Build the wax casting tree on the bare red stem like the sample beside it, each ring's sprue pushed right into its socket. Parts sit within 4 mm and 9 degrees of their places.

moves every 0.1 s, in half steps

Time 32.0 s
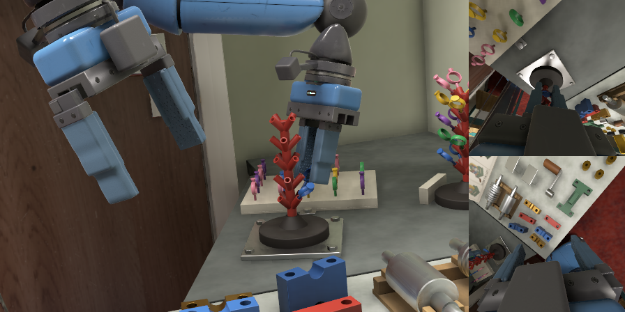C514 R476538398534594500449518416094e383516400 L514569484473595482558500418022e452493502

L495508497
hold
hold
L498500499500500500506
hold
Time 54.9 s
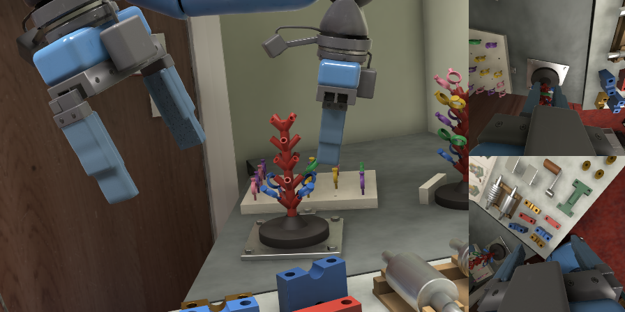C514 R476538398534594500449518416094e383516400 L521559476481598502484499401028e455489493

L539498528492498478500
L535512556493498474500
L533520581494498472500
L532528602497500475500
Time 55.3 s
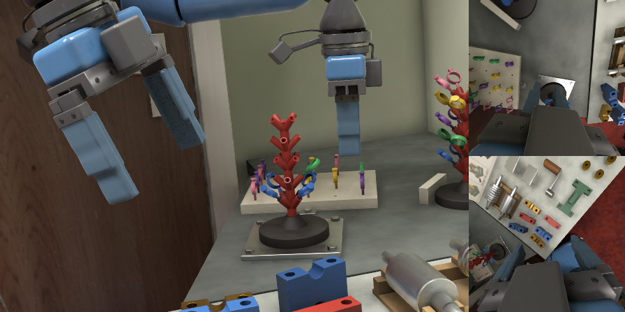C514 R476538398534594500449518416094e383516400 L529561488500600496485496401028e451494500

L528528611502502475500
L525530612501502472500
L525532602500502471500
L522536576499500473500
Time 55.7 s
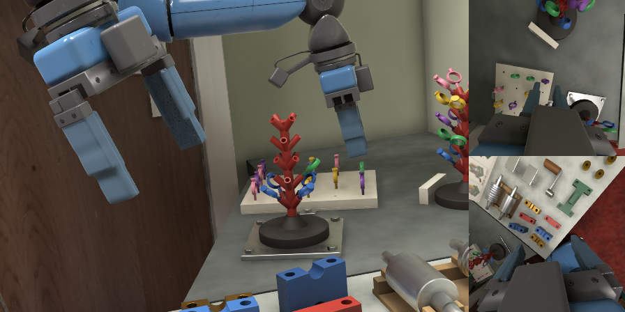C514 R476538398534594500449518416094e383516400 L536568512520598496483499402028e445499510

L517540551497500475500
L510544525498500482500
L503546509499498490500
L503534502
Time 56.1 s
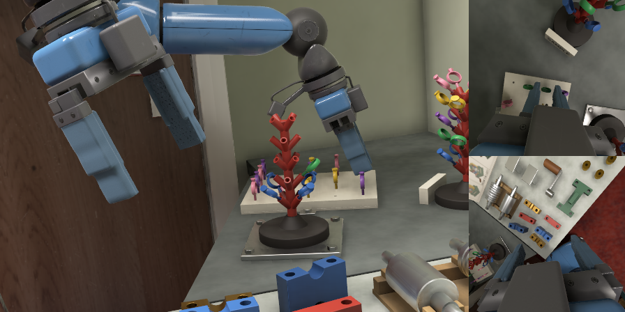C514 R476538398534594500449518416094e383516400 L538578519533594494483500401028e442501514

L503520499
L501510498
hold
hold
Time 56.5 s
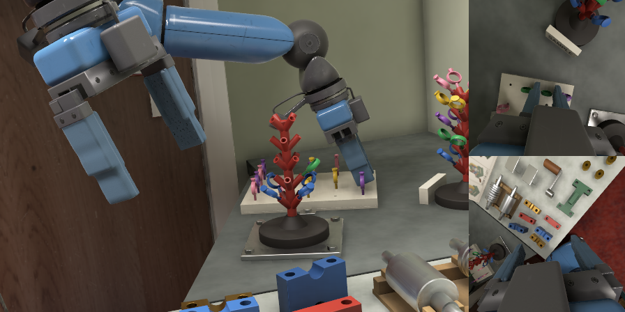C514 R476538398534594500449518416094e383516400 L539581519533594494483500401028e444500514

hold
L498500499500500500493
hold
hold
hold
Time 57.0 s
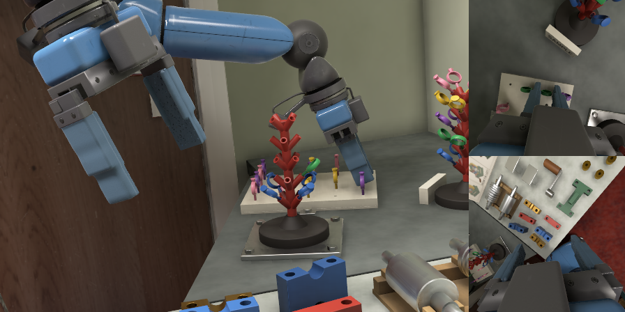C514 R476538398534594500449518416094e383516400 L538581519533594494483500401022e443500514

hold
hold
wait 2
L500486500
L500470500500502500500
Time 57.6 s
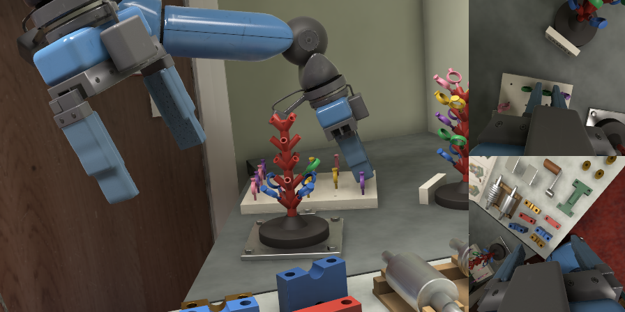C514 R476538398534594500449518416094e383516400 L538579519533594494483500401022e443500514

L496454495502506501500
L492442487505510503500
L483438468511522509500
L477440447516534513500
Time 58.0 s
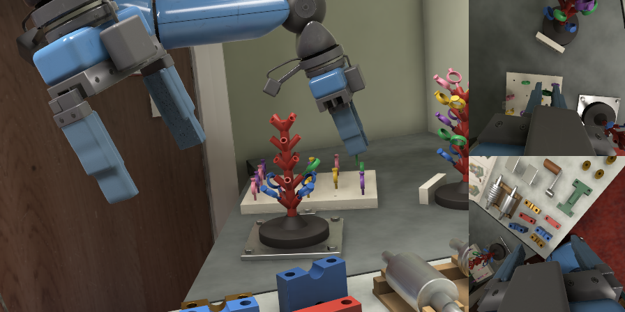C514 R476538399534594500449518416094e383516400 L536566514529596496471505405022e440502512

L472444425521544516500
L467448407525552521500
L469450394525554521500
L467454388524556518500
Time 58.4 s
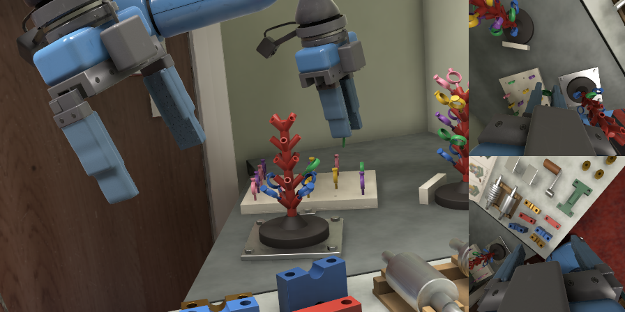C514 R476538398534594500449518416094e383516400 L529555493515599505436514425022e440502503

L466462387524556518500
L462470392524556518500
L458478406524556518500
L453492425524556518500
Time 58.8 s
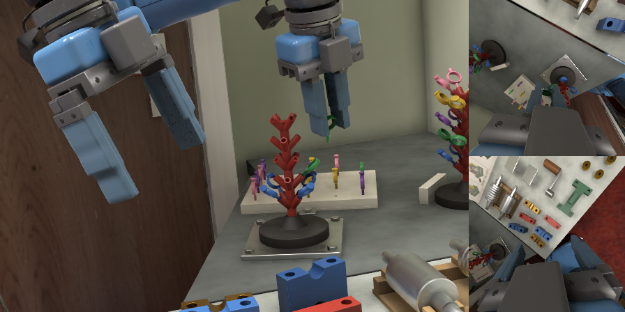C514 R476538398534594500449518416094e383516400 L520549471508598519409515462022e441499490

L449506446524554518500
L447516464525552516500
L448524481525550516500
L451530495524544515500
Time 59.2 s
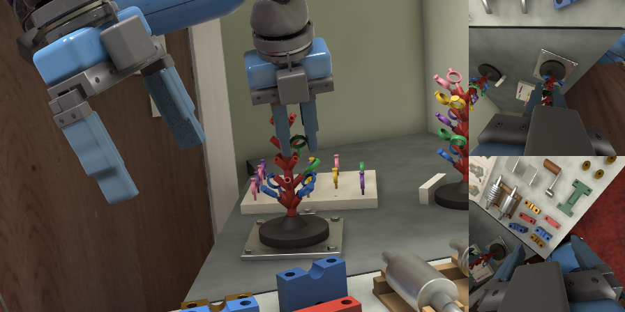C514 R476538398534594500449518416094e383516400 L508553464506593536400506503022e436501483

L464532508518532512500
L479532515512522508500
L492524516
L499516513
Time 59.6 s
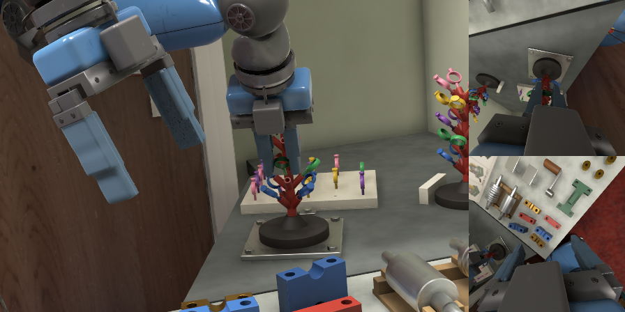C514 R476538398534594500449518416094e383516400 L504559467507591542401500517022e432503484

L502508508500500500500
L501502503
hold
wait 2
L501502503
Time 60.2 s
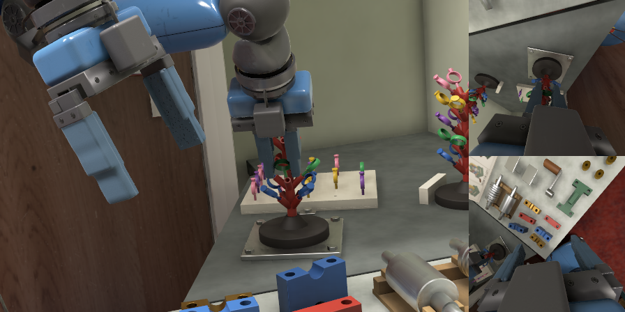C514 R476538398534594500449518416094e383516400 L504560467507591542401500517022e432503484

L501506506
L500508507
L500508507
L502508508
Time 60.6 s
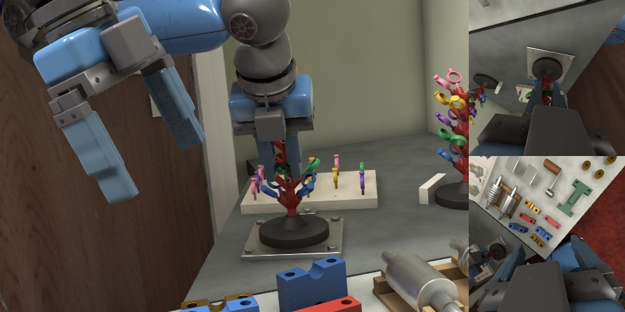C514 R476538398534594500449518416094e383516400 L505561469507591542401500517022e431504485

L501510510
L502510508
L501508506
hold
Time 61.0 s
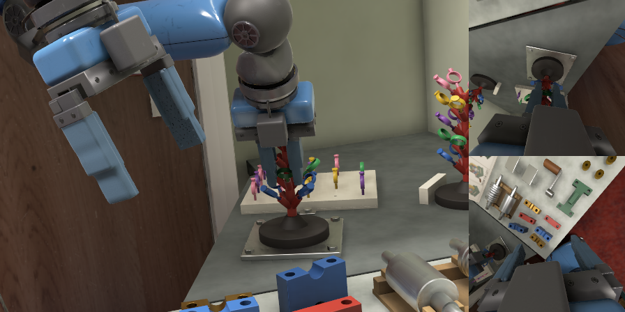C514 R476538398534594500449518416094e383516400 L505563471507591542401500517022e431504485

hold
L499500502500500500506
hold
hold
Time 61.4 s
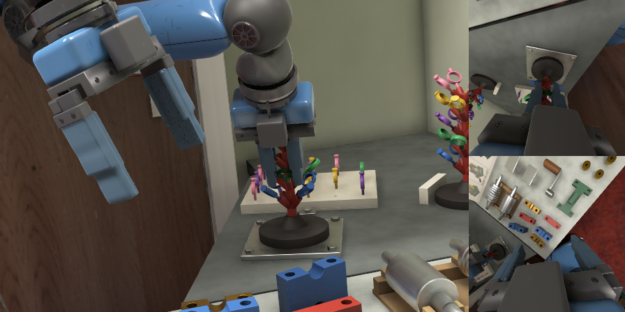C514 R476538398534594500449518416094e383516400 L505563471507591542401500517027e431504486

hold
L500500500
hold
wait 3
L498492492
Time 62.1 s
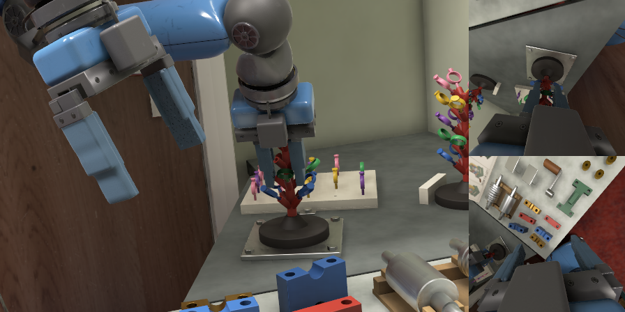C514 R476538398534594500449518416094e383516400 L505564471507591542401500517028e431504486

L498482484
L502472475498496499500
L507466471495488497500
L520466480487476494500
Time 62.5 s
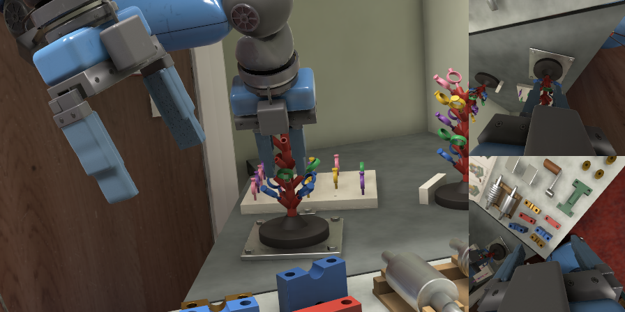C514 R476538398534594500449518416094e383516400 L505558466507591540401502513028e433502483

L534472491482466491500
L548478510477458488500
L557484525474452485500
L565490542474450485500
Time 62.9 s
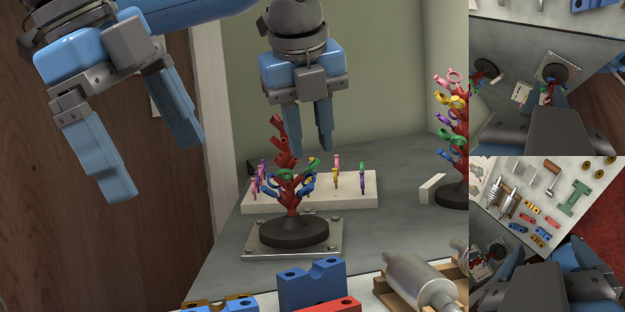C514 R476538398534594500449518416094e383516400 L515553467505596526402510481028e440499485

L567498558475450484500
L564508577476450482500
L561516594478450483500
L551524605479452484500
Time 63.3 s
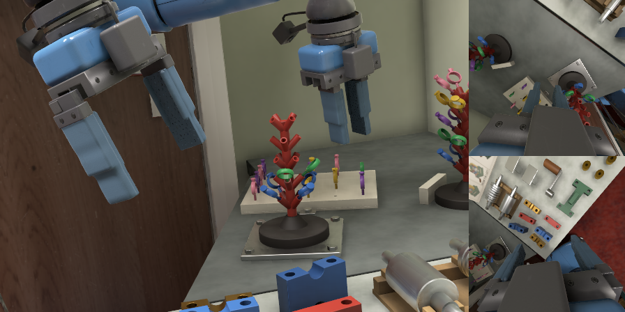C514 R476538398534594500449518416094e383516400 L530555483509599511419514443028e447497495

L542528608482454484500
L529536609482454484500
L522540610480452483500
L516544604479452481500
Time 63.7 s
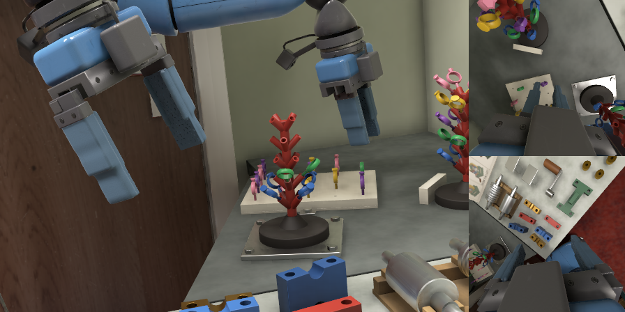C514 R476538398534594500449518416094e383516400 L538563508520598501447511416028e447498508

L512546596479452484500
L506548580483458486500
L504546560485466486500
L502544537489478491500
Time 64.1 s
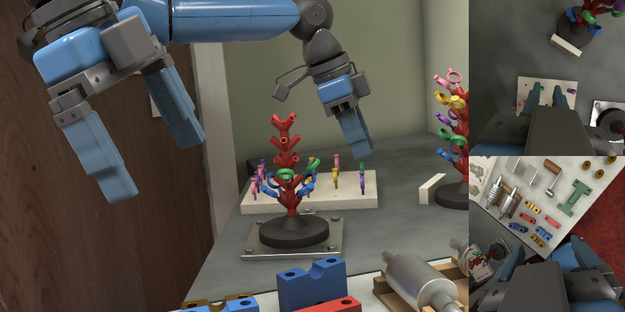C514 R476538399534594500449518416094e383516400 L540573526531595495477502403028e445499516

L500540519494488494500
L500530507
L499522502500498500500
hold
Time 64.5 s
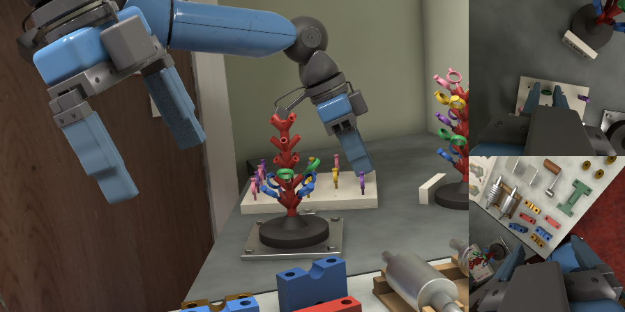C514 R476538398534594500449518416094e383516400 L540580528534594494483500401028e447497518

hold
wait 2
L500500500500500500493
hold
hold
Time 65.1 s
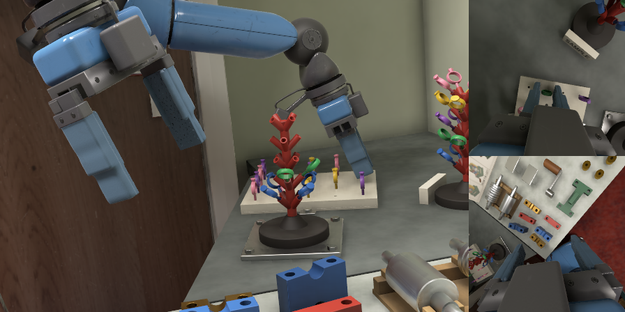C514 R476538398534594500449518416094e383516400 L540581528534594494483500401028e447497518

hold
hold
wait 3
L501488498
L499474497
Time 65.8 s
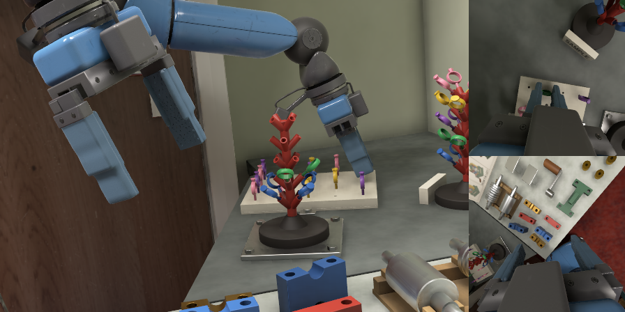C514 R476538398534594500449518416094e383516400 L540580528534594494483500401022e446497518

L495460497499496502500
L488450492496488507500
L479450481491474513500
L471456472487460520500
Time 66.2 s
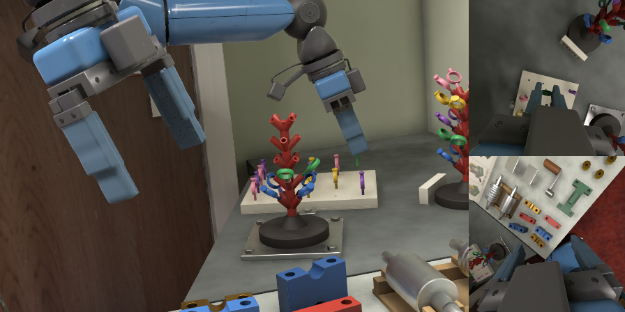C514 R476538398534594500449518416094e383516400 L538570526529595494494496400022e443500516

L464464467483452522500
L462468466482448524500
L460474462481446526500
L461476461480446527500
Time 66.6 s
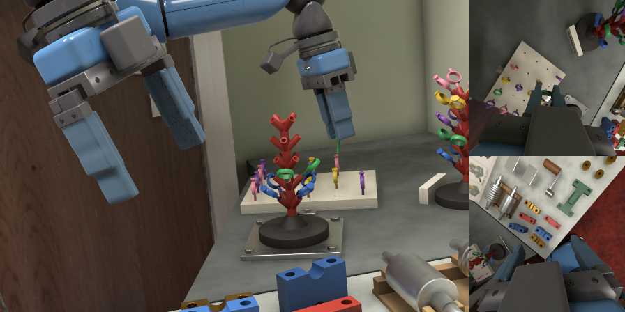C514 R476538398534594500449518416094e383516400 L529562518515598490534486407022e441501514

L461478461482448529500
L461480461483448527500
L461482458481446526500
L462482456481446526500
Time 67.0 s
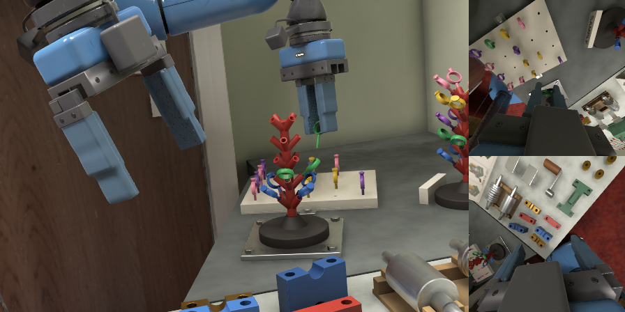C514 R476538398534594500449518416094e383516400 L521558510501598479571485431022e441502513

L463484454481446526500
L463488454481448526500
L465494451482452524500
L466500449486456522500
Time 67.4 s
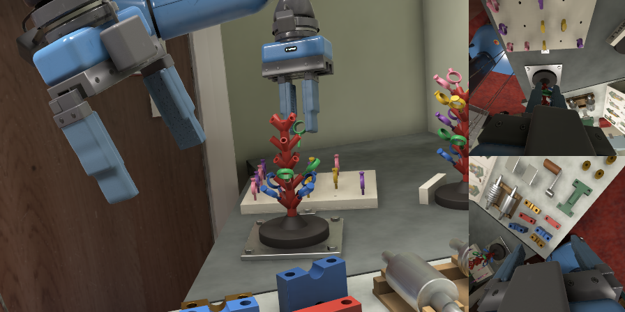C514 R476538398534594500449518416094e383516400 L512555499493593465594494466022e437504512

L476510453489468517500
L484518459492480509500
L491520470
L495516485
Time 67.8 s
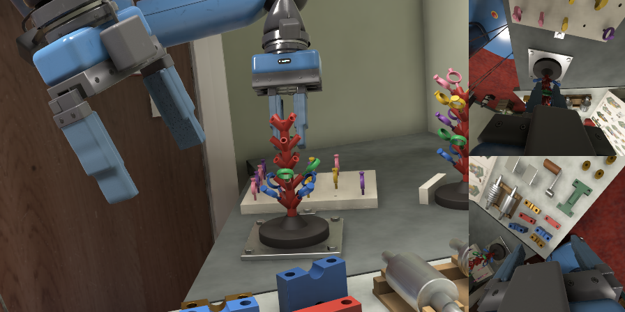C514 R476538398534594500449518416094e383516400 L508559490492591458598500483022e433506510

L500506493500500500500
hold
hold
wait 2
L498502499
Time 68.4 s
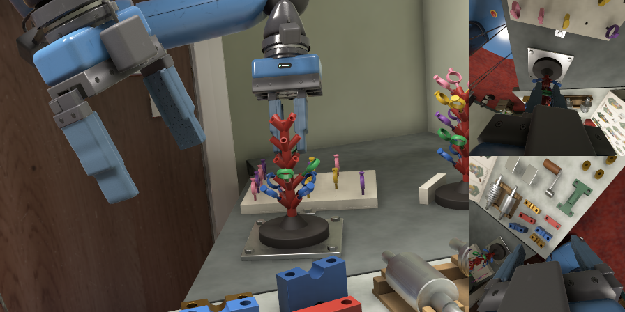C514 R476538398534594500449518416094e383516400 L508560489492591458598500483022e433506510

L499506497
L499510494
L498510492
L498510489
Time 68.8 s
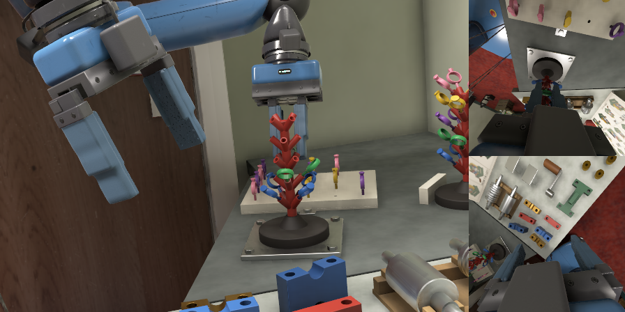C514 R476538398534594500449518416094e383516400 L508562488492591458598500483022e433506510

L498510489
L498510492
L499508494
hold
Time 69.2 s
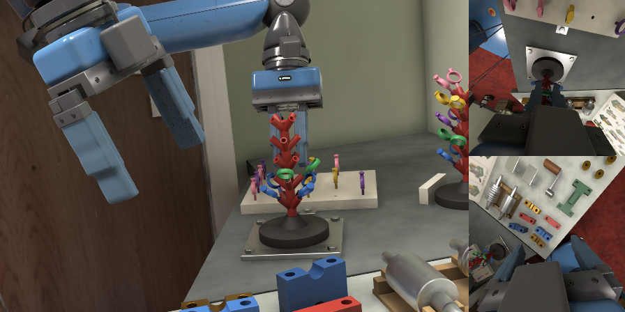C514 R476538398534594500449518416094e383516400 L508563486492591458598500483022e432507509

hold
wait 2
L498500499500500500506
hold
hold
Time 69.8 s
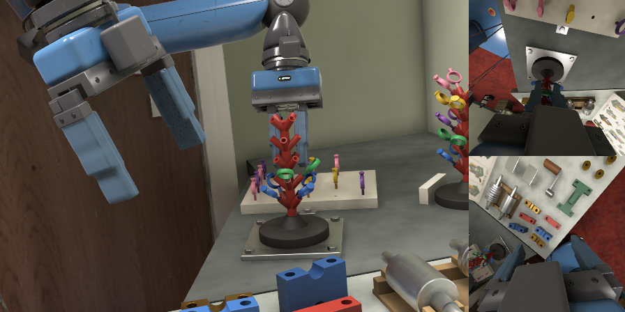C514 R476538398534594500449518416094e383516400 L507564486492591458598500483028e432507509

L500500500
hold
hold
L502490508
L504482519
